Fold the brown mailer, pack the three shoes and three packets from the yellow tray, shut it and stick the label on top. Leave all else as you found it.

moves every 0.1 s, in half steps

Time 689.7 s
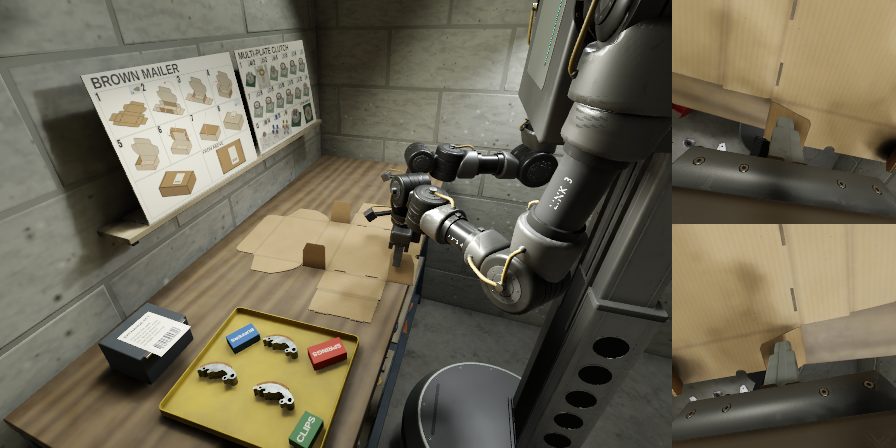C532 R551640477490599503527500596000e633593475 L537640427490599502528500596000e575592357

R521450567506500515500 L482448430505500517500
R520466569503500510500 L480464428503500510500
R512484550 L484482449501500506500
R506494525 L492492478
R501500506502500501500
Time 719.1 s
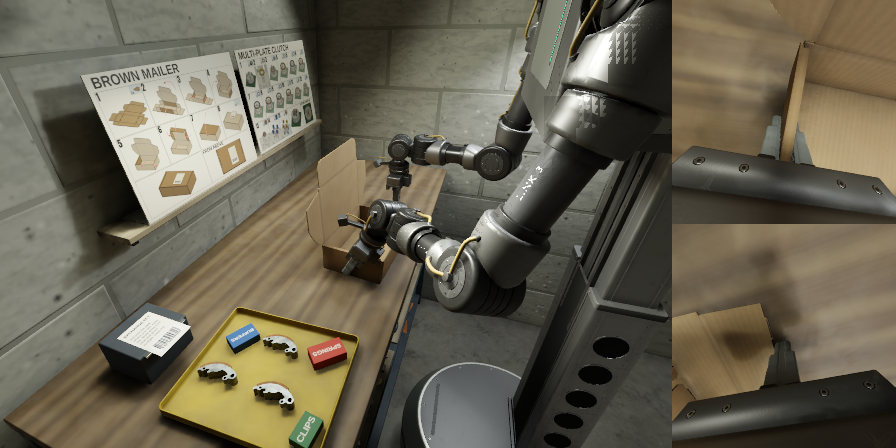C532 R550651526500600499543501590000e612592482 L505649432456588518545504589011e552588350

hold
hold
hold
R491504495
R489502489
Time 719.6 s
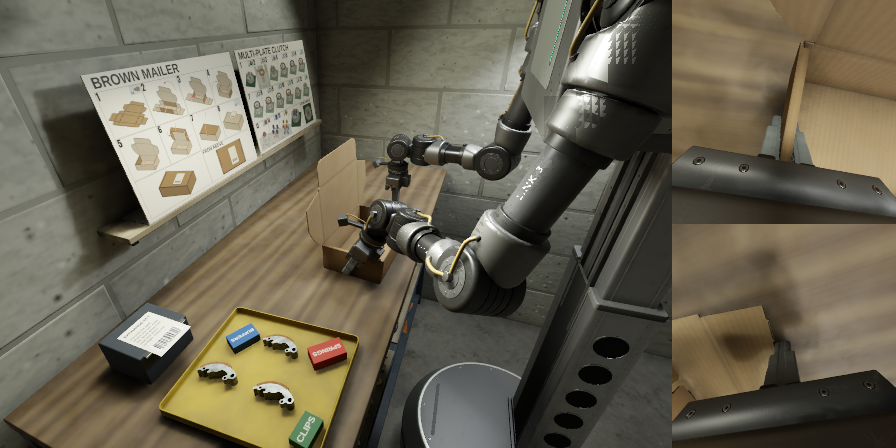C532 R549651525500600499543501590000e611592482 L505649432456588518545504589011e552588350

R489496489
R492486494500500500500
R492474491502498504500
R490464487504498511500
R485458480508498519500
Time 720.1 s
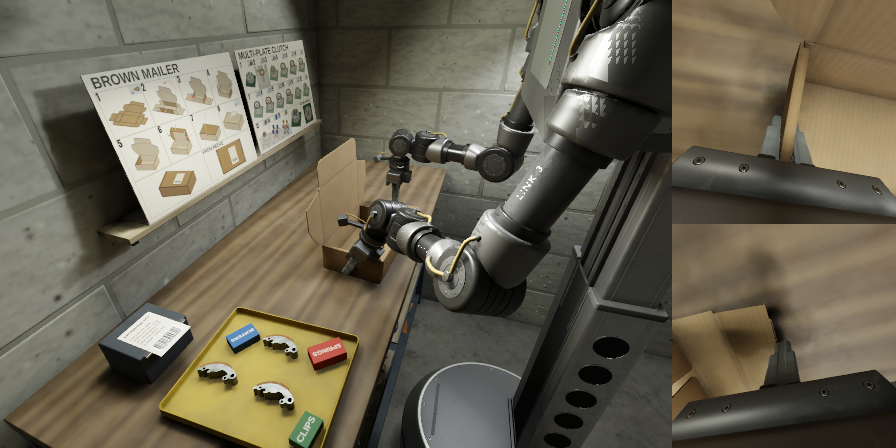C532 R549645524496600503543500590000e612592480 L505649432456588518545504589011e552588349

R483456474509500525500
R479458468508500529500
R477466464506500531500
R475492460505500529500
R473522456503500528500
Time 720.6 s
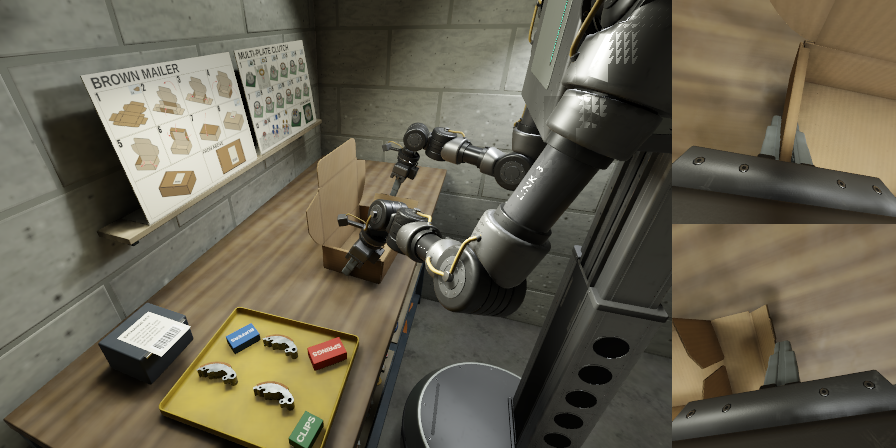C532 R546637517472596510543503590000e620593468 L505649432456588518545504589011e552588350

R471552449500500523500
R473562453499500514500
R478546463498500509500
R483520476501500506500e526500515
R488488483499504507500e515498497
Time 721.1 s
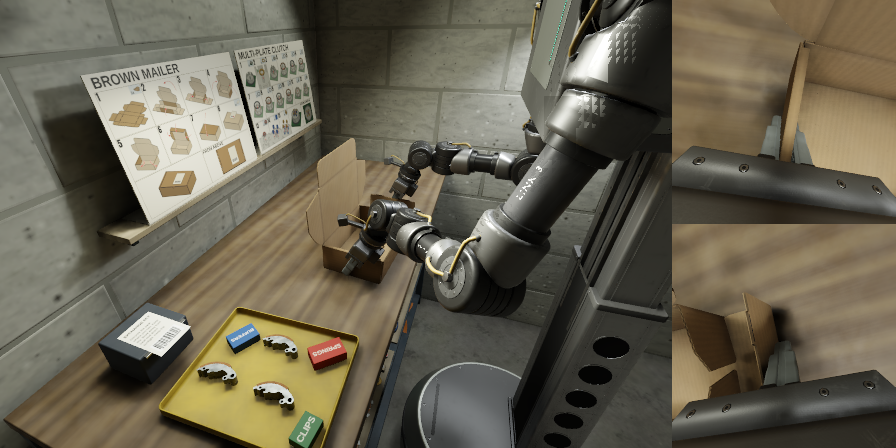C532 R542645509462592511543507590000e630593469 L505649432456588518545504589011e552588349

R490472484498512506500
R489466481492520507500
R490466480489524507510
R493470479485528506508
R498474480483532505525
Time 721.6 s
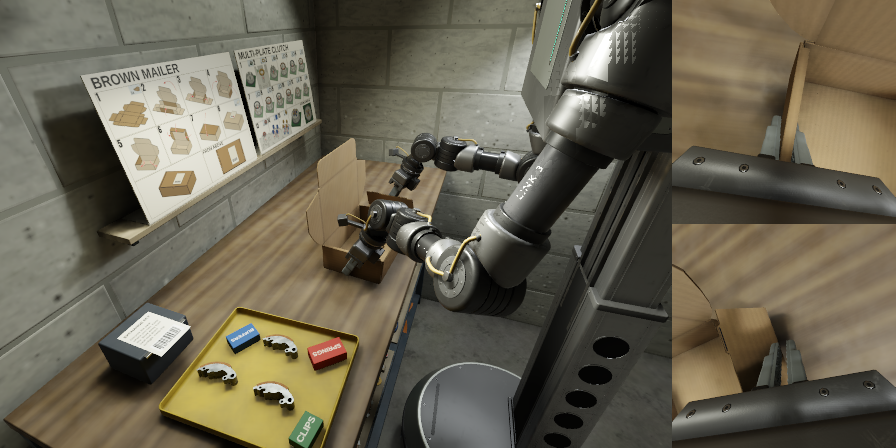C532 R541637506459590512558516580007e632592464 L505649432456588518545504589011e552588349

R500482477481532505500
R503486474482532504540
R502492468482532504500
R500498462483532502540
R490504454483532502540
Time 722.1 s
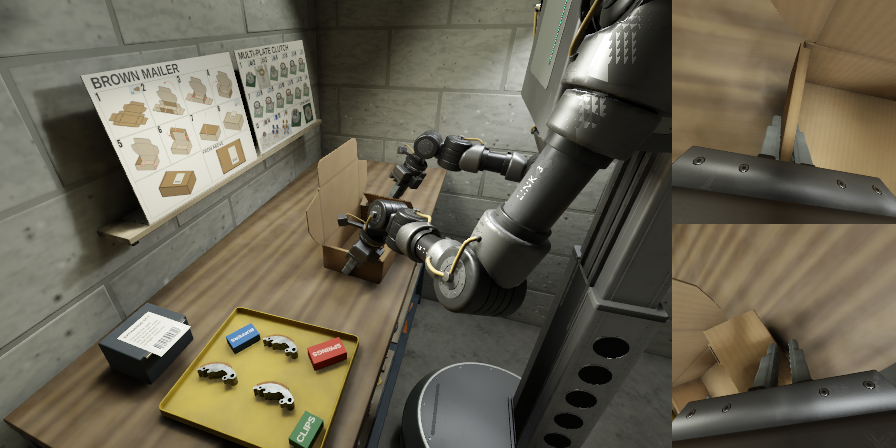C532 R542633499458590511576528558022e633592459 L505649432456588519546504589010e553588349

R479506445486528502540
R469510445490522500537
R463514450494514498519
R458514462504502495500
R457510464509490495488
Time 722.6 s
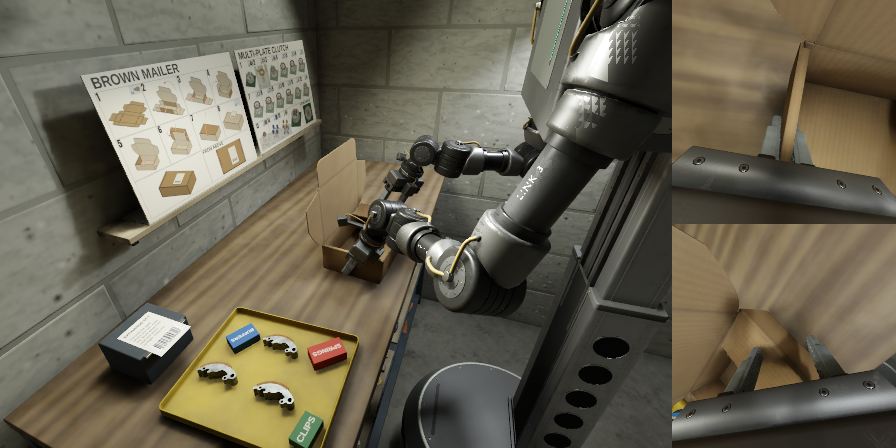C532 R536633487458590513582531548056e635592478 L505649432456588518545504589011e552588349

R459512478519482492500
R461516487522476492493
R472526501523468493500
R485534503521464493492
R493538502519462495500
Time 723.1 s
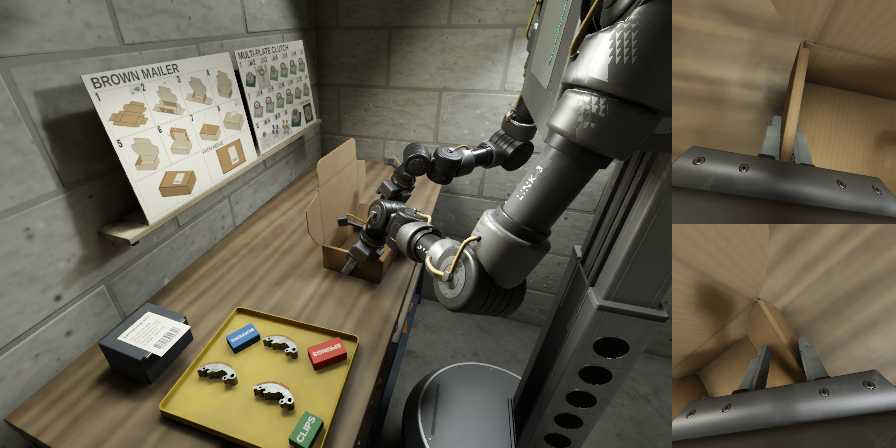C532 R531637486459589520570517570039e625590498 L505649432456588518545504589011e552588350

R493540499518462496492
R496540502518462496500
R497536500519462495490e499492530
R498532509523466493490e487486543
R500524510522474492484e475484544
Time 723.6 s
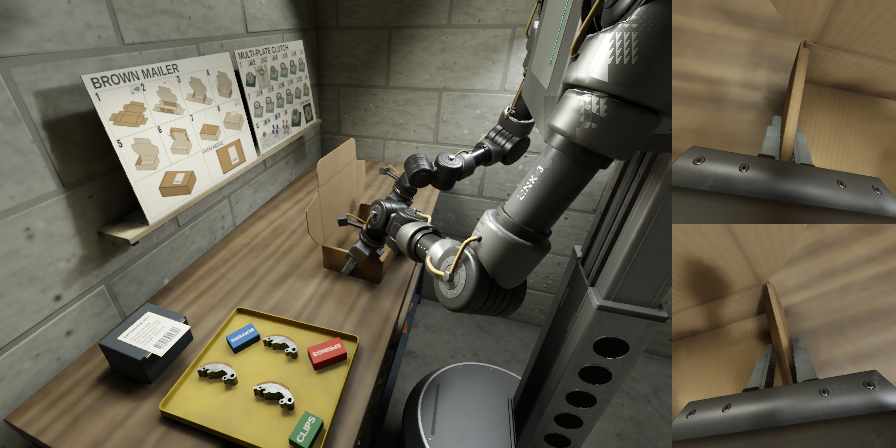C532 R531643486455587522549502587024e625588504 L505649432456588518545504589011e552588350

R502522514515484494500e483490528
R501520508508494496500e494496511
R498524506e497502498
R499530504e496502492
R498534506e496504492
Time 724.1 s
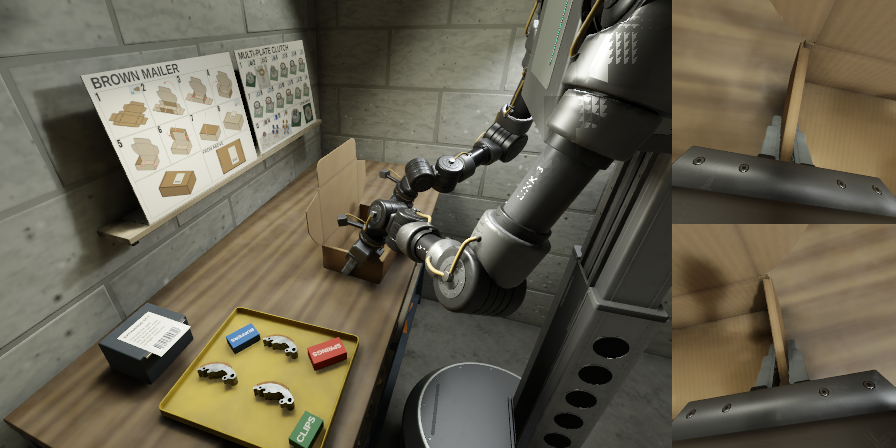C532 R532647488455586525542496590011e624587507 L505649432456588518545504589011e552588350

R496540505
R496540505
R496544505
R496542505
hold
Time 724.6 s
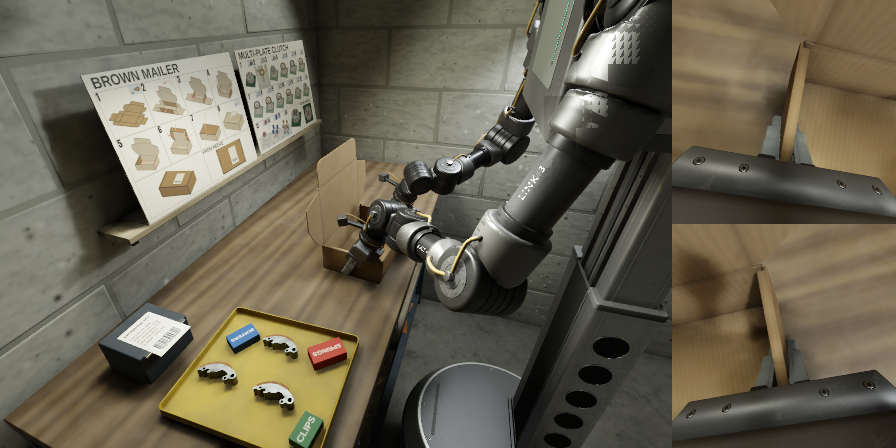C532 R533649488457587524543496590011e624587505 L505649432456588518545504589011e552588350

hold
R493536505
hold
hold
hold
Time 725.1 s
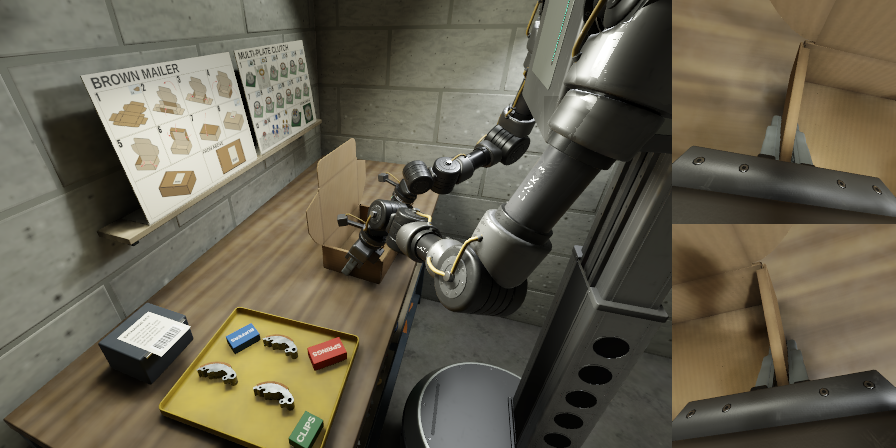C532 R533649488459588524543496590011e624588504 L505649432456588518545504589011e552588350

R492518504 L493518499
R492506504505498507529 L493504499501500508529
R492502504505498507500 L494500501
L493502502501500508500
L494504501
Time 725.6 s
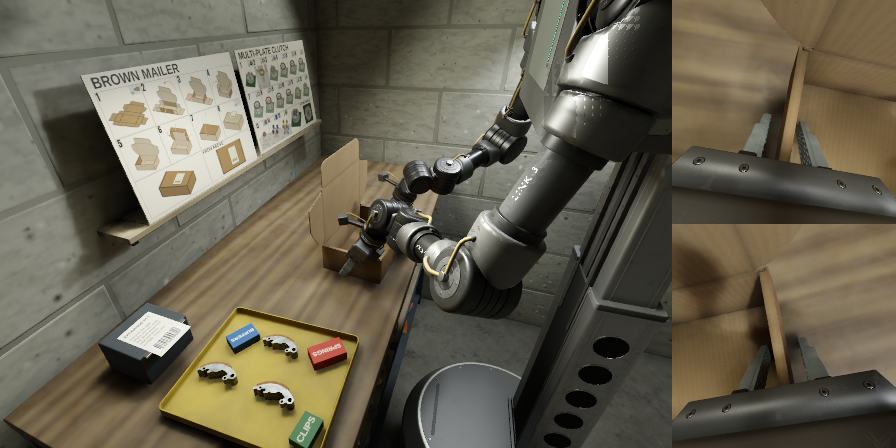C532 R532648488457587525543495590040e624588506 L504648432454587518545505589040e551588349

hold
hold
R496500502 L497498500
R496458502499500502500 L500458500501498498500
R497408500494500501500 L502412497504498495500
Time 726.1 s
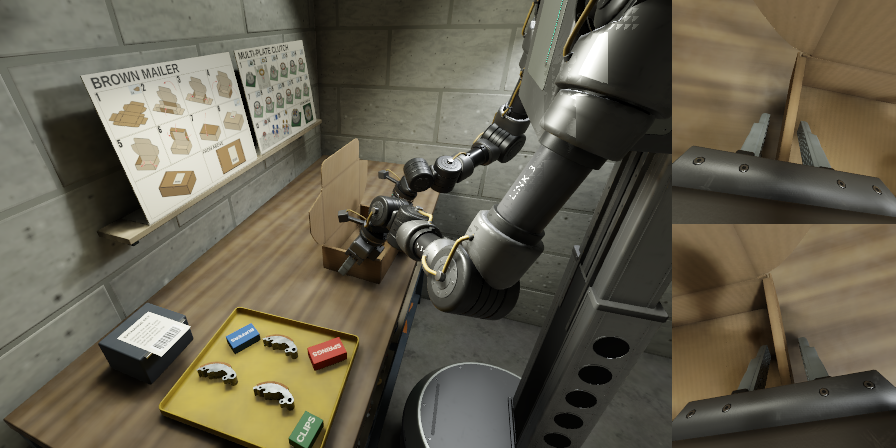C532 R532644488457587524542496590040e624587507 L504644432454587518544505589040e551587348

R502372504493500499500 L502378491505498494500
R509370507492500501491 L497378478503496492500
R511386519491498518500 L482406452499488492500
R509404530490496535481 L461440426493482489503
R511418541493494551500 L448472408489480489500
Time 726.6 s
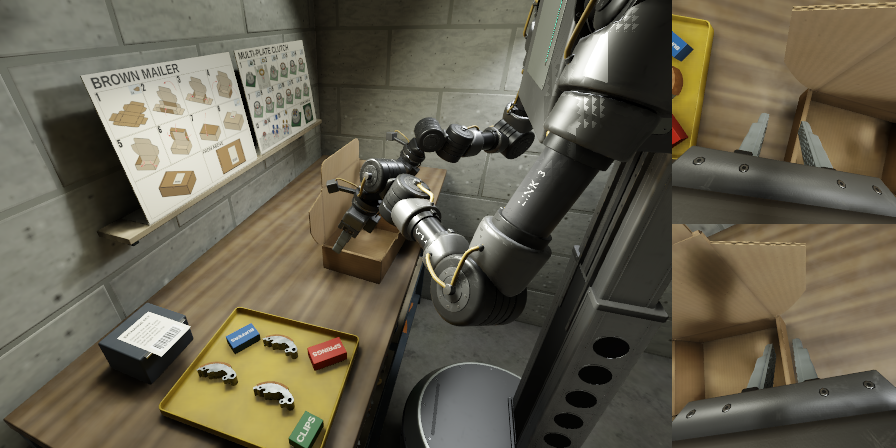C532 R534617492445582517540509591021e631585510 L500622422459590514538502593043e551587344

R514426547494494556500e637476501 L445492405490480490500
R518426552497492562492e623454538 L444506403490480490500
R518420555503494564500e615460512 L440518399493484487500
R517406556517500562496e597474477 L436528394494490482500
R514390560537510557500e574500426 L437540386496494479503
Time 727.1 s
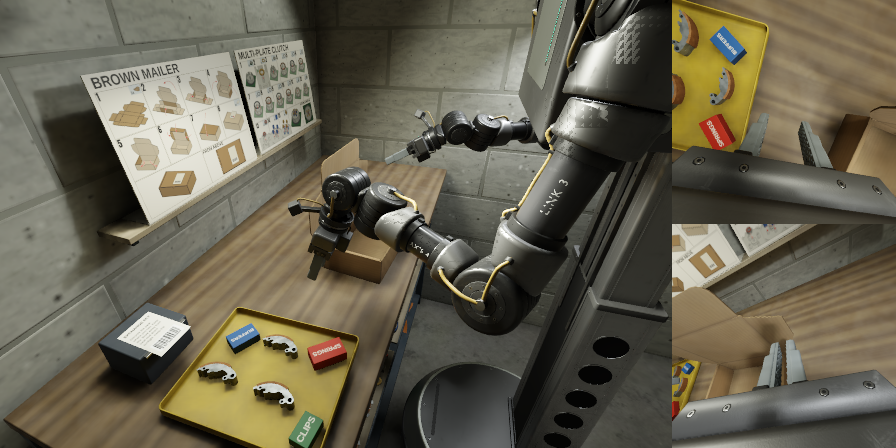C532 R537600503415550515530522593008e659578511 L487624401467594505528504596043e559590345

R515382555550518550500e549518396 L440544389498496480500
R515380552557522547500e528526387 L440548389498496480500
R516382551558524546491e513522409 L442546396499496482500
R514386550557524545500e500518432 L449540409499496482500
R513404541547522537500e493512457 L463530430498498486500
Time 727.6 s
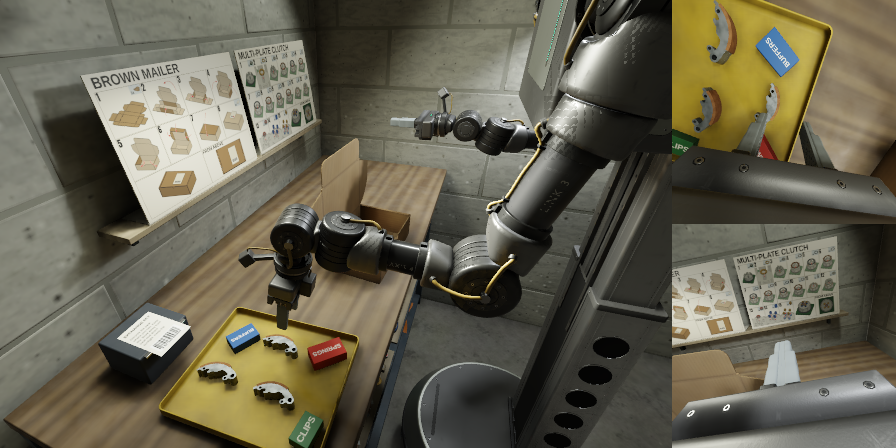C532 R541570516409499542542492590000e666582491 L473635375485599504525500597046e558589355

R509438525530514524500e493506477 L479516458499498492500
Re497502490
hold
hold
R502500501
